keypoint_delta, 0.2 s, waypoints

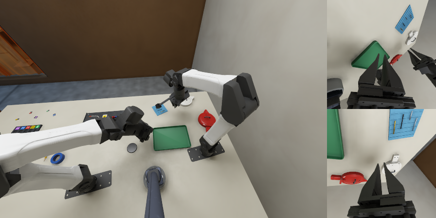R 68 548 458, 16 94 31, -61 -16 78, 13. L -97 541 319, 51 77 39, 46 -63 63, 13. Camera 639, 0 78 62, 100 0 0

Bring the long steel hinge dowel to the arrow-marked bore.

R462507513506499496507500497 L496506500510494497507496503
